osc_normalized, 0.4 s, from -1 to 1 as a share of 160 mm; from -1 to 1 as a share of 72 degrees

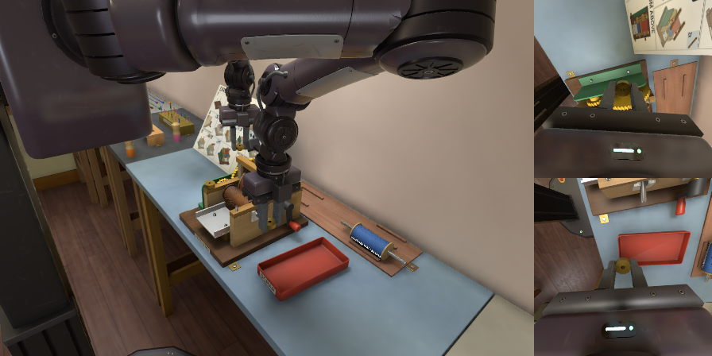R 317 -194 1027, 0 0 -100, 100 -8 0, 25. L 468 141 1042, 0 0 -100, 94 -34 0, 25. Base. Camera -41 -610 1444, 55 67 -49, 78 -62 4

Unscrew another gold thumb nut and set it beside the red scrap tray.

[0.001, -0.553, -0.066, 0.000, 0.000, -0.592, 0.69, -0.198, 0.333, -0.322, -0.001, 0.001, -0.568, 0.69, 0.000, 0.000, 0.000]
